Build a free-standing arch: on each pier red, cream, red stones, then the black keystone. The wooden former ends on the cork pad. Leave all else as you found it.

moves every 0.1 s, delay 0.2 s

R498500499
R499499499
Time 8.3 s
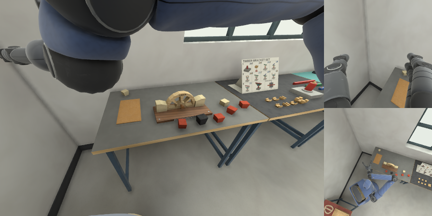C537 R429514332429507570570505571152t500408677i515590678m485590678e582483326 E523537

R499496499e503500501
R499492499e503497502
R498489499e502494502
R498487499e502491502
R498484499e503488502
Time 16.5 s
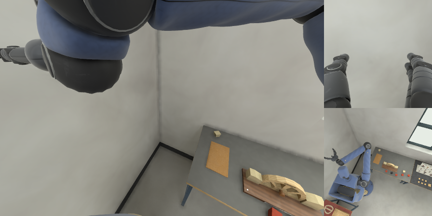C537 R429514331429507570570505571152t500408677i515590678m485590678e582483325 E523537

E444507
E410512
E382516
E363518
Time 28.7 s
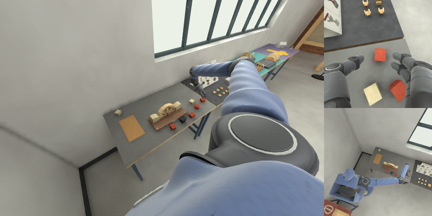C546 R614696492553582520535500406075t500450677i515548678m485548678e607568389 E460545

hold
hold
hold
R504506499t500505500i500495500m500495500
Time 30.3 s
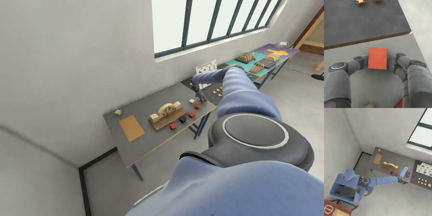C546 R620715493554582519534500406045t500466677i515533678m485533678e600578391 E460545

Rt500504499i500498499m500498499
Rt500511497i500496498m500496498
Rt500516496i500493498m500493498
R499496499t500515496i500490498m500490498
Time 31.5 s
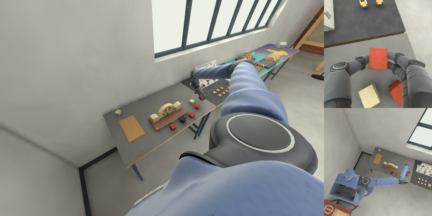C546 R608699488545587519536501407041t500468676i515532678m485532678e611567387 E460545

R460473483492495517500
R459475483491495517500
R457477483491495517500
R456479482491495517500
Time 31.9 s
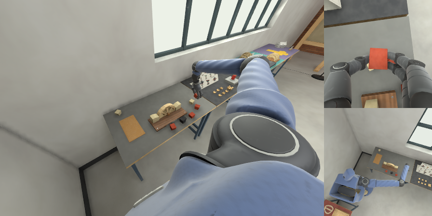C546 R590687481522597511543500410041t500468676i515532678m485532678e618561383 E460545

R456481481491496517500
R456483482491496517500
R455486482490495517500
R454489481490495517500e487502510
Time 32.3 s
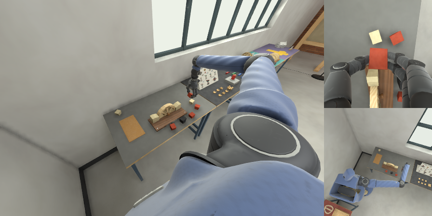C546 R570680474497600499548501413041t500468676i515532678m485532678e620560382 E460545

R453493481490495516500e484503511
R454497481490495516500
R457503482491495514500
R463508484492497511500
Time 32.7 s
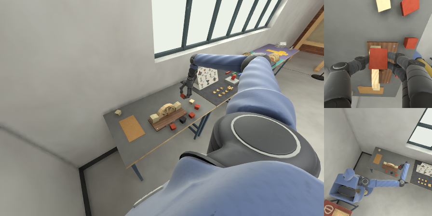C546 R550677466475595484555500416041t500468676i515532678m485532678e617560385 E460545

R473514488495498507500
R484516492498499504500
R493511495
R499504497
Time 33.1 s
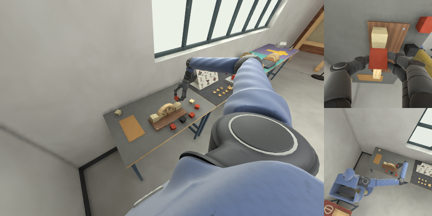C546 R538683461466591476558500418041t500468676i515532678m485532678e612564387 E460545

R500499498
hold
R499498498
hold
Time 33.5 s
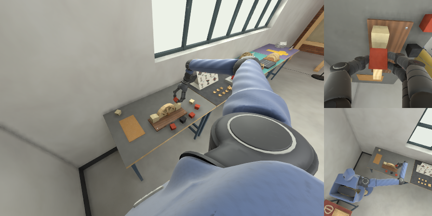C546 R537685460465590476558500418041t500468676i515532678m485532678e611565387 E460545

hold
hold
R499502497
R498507496
R496510495
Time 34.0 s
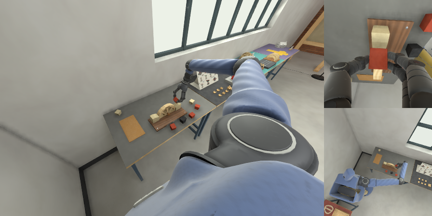C546 R537685460465590476558500418041t500468676i515532678m485532678e611565387 E460545

R495512494499500499500
R495513494
R496512495
R498510495
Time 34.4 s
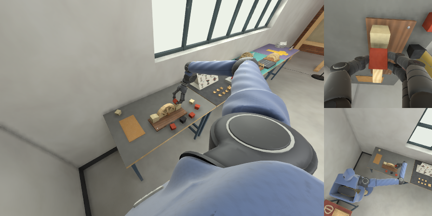C546 R535691459466590474558499418041t500468676i515532678m485532678e609568389 E460545

R499507496
R499504497
R499502498
hold
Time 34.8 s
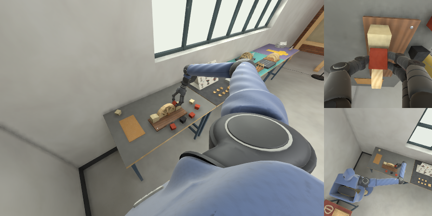C546 R534696458466590474558499418041t500468676i515532678m485532678e608569389 E460545

hold
R499500498t500510497i500492498m500492498
Rt500503499i500497499m500497499
Rt500499500i500501500m500501500
R500499498t500498500i500502500m500502500
R501493499t500497500i500503500m500503500
R503486500t500496500i500504500m500504500
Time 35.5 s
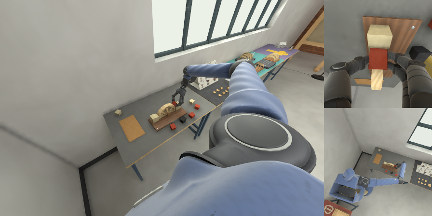C546 R534696458466590475558499418043t500467676i515533678m485533678e608570389 E460545

R508477501t500488500i500512500m500512500
R514470501500502500500t500486500i500513500m500513500
R522468501499507502500i500511500
R529469502498512503500
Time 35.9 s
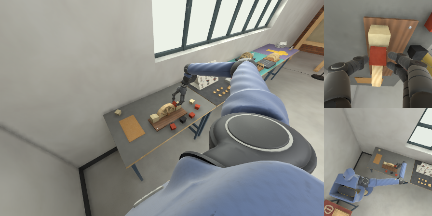C546 R537689458466591475557499418058t500459676i515540678m485540678e612566387 E460545

R533474501498515504500
R533481501498517504500
R535486500498517504500
R536489500499517504500
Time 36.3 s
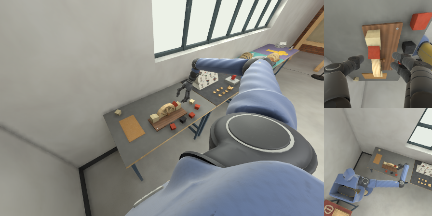C546 R549678460457588480540499409074t500451676i515548678m485547678e626561378 E460545

R537491500500517505500
R538495498500516505500
R538499498500517504500
R537502498500517504500
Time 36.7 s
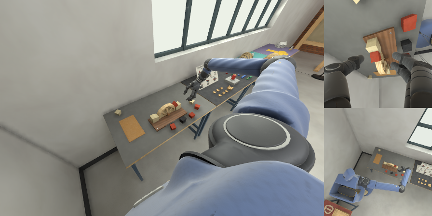C546 R565674461448585491516499401074t500451676i515548678m485548678e639556366 E460545

R536505498501517505500
R536508498501517505500e516494479
R535513497501517504500e514497482
R532516498502517504500e513498485
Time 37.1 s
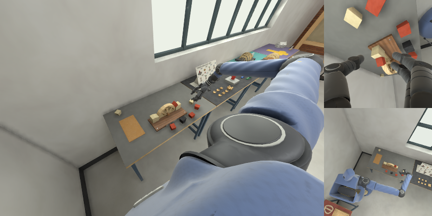C546 R581676461443582505490499401075t500451676i515548678m485548678e649551355 E460545

R530520498502517504500
R527524497502517504500
R521528497503515503500
R515530498503512503500
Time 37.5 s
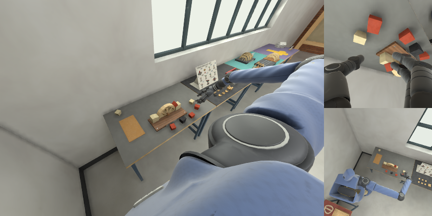C546 R595685462441578521465499406075t500451676i515548678m485548678e654550348 E460545

R508527498502507502500
R504521498501503500500
R501512499
R500505498
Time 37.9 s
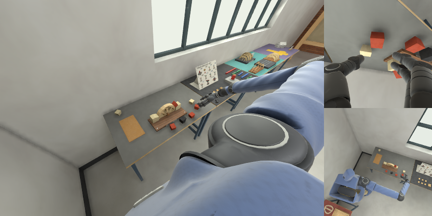C546 R601697461442575531452499413075t500451676i515548678m485548678e652552351 E460545

R499500498
hold
hold
hold
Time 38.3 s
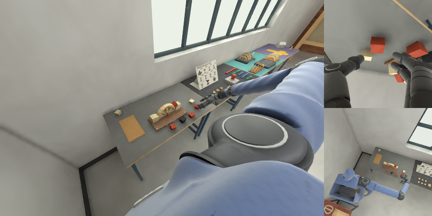C546 R601700461443576532451500413075t500451676i515548678m485548678e651553351 E460545

hold
hold
R500498499
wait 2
R499506500500501500500t500504500i500496500m500496500
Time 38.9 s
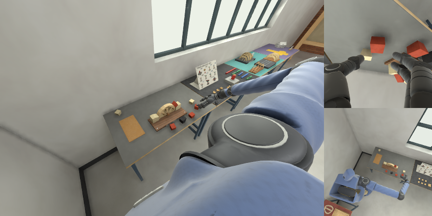C546 R601700462443576532451500413075t500451676i515548678m485548678e651553351 E460545

R498514502t500505500i500495500m500495500
R496519503500501500500t500505500
R495519503t500505500i500495500m500495500
R496518501501501500500t500505500i500495500m500495500
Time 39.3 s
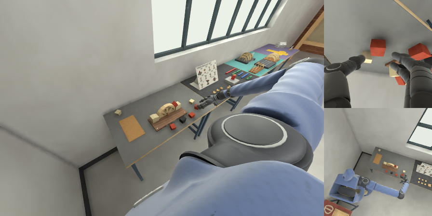C546 R601706463443576532450500413067t500455676i515544678m485544678e648556356 E460545

R497515500t500505500i500495500m500495500
R498511499t500505500i500495500m500495500
R497506499t500505500i500495500m500495500
R498502499t500505500i500495500m500495500
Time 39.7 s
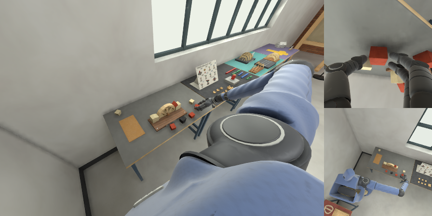C546 R599714464443575533450500414056t500460676i515539678m485539678e643560361 E460545

Rt500505500i500495500m500495500
Rt500505500i500495500m500495500
Rt500505500i500495500m500495500
Rt500499500i500495500m500495500
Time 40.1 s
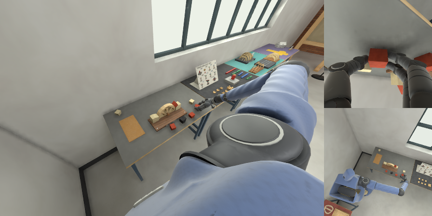C546 R599715464443575533449500414044t500466677i515533678m485533678e642560362 E460545

Rt500503500i500498500m500498500
Rt500508498i500495499m500495499
Rt500515496i500492498m500492498
R500497498t500515495i500491497m500491497
R500492498t500515496i500489497m500489497
R499484498
R495474497m500488497
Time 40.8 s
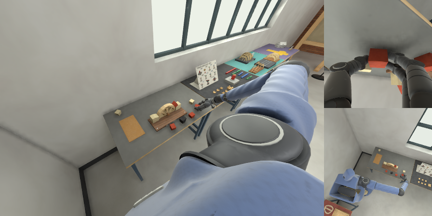C546 R599715464443575533449500414041t500468676i515531678m485532678e643560361 E460545

R492466495
R483459493498497498500
R475456490497493495500
R466457489496490492500
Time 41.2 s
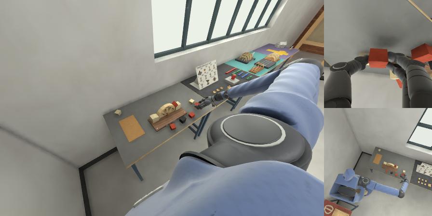C546 R596704462444576533450500414041t500468676i515531678m485531678e650553353 E460545

R461461487495488490500
R458465485494486489500
R456468484495486488500
R454471484496486487500
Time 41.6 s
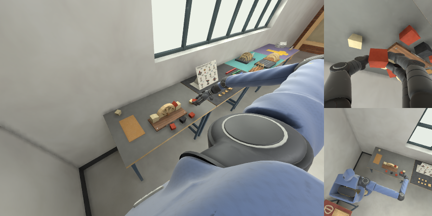C546 R581686457450584520464501407041t500468676i515531678m485531678e652550351 E460545

R453474483496486487500
R451477482496486488500
R449479481497486488500
R449482481498486487500
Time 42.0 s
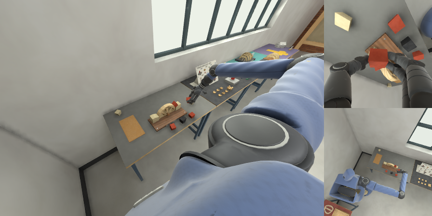C546 R562675450464593507484501401041t500468676i515531678m485531678e646552359 E460545

R448484481499486487500
R447486480500486487500
R447489479500486487500e455511539
R446491480501486487500e448508541
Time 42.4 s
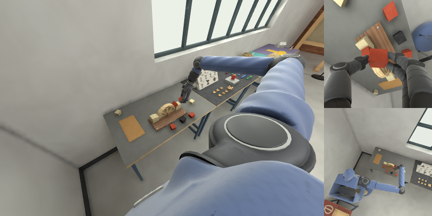C546 R541668442481598500505501400041t500468676i515531678m485531678e632558372 E460545

R447493481502487487500e447508538
R457497483502489490500e455505530
R468498487501492493500e463498523
R474499488501493494500e466491520
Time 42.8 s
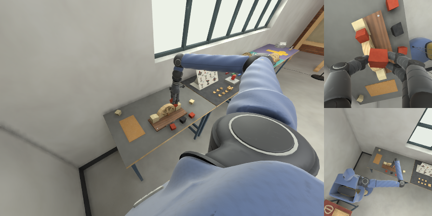C546 R520665434500600501525501403041t500468676i515531678m485531678e613560387 E460545

R474499488502493494500e464486520
R467502486503492493500e455483523
R458506483504490491500
R454512482505488489500e432487526
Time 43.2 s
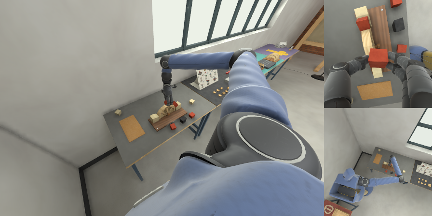C546 R508665430509600504536500407041t500468676i515531678m485531678e596554396 E460545

R455519483505487489500
R462525485505489491500
R473533487504492494500
R485531492503495497500
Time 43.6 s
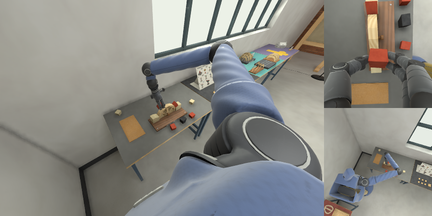C546 R490673423523596514552500415041t500468676i515531678m485531678e567553406 E460545

R494525496
R499517498501499500500
R500508499
R499502498
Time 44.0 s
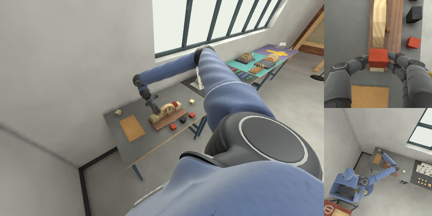C546 R484687421526595519558500418041t500468676i515531678m485531678e558559407 E460545

R499499498
hold
hold
hold
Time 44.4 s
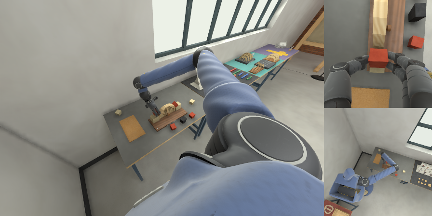C546 R484688421526595519558500418041t500468676i515531678m485531678e557560407 E460545

hold
hold
R501498498
hold
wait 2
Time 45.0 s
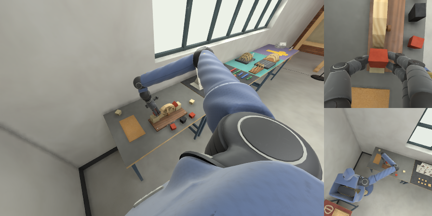C546 R484688421526595519558500418041t500468676i515531678m485531678e558560407 E460545

R501502500e499501500
R503507501e500499500
R503510502500500501500e498494501
R503511502e496492501
R503509501e497493501
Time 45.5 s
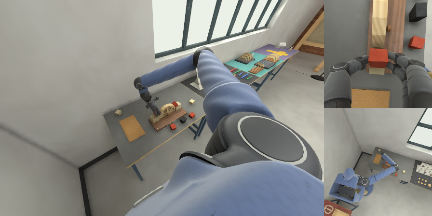C546 R485692422526595519558500418041t500468676i515531678m485531678e557558407 E460545

R502506500e497494501
R502506499e498502500
R501502499501500500500e500503500
R501501499
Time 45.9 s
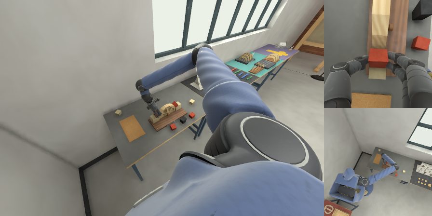C546 R486695423526595519558501419041t500468676i515531678m485531678e555555408 E460545

hold
hold
R501500499t500510497i500492498m500491498
Rt500504499i500497499m500497499
Rt500499500i500501500m500501500
